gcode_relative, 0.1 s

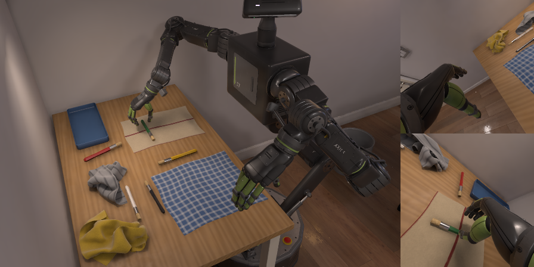R 434 -285 846, 1 0 -100, 100 -6 1, 40, tips 15 20 124, 21 74 125, 4 75 125, -13 75 122, -27 77 110. L 337 456 1065, 0 0 -100, -100 0 0, 96, tips 15 12 123, 21 -106 124, 4 -106 125, -13 -107 122, -28 -104 102. Base. Camera 677 915 1672, -31 -73 -60, -91 42 -4

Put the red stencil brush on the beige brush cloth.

T1 G91 G1 X8.4 Y2.5 Z3.5 A0.0 B0.1 C-3.5 S39.8
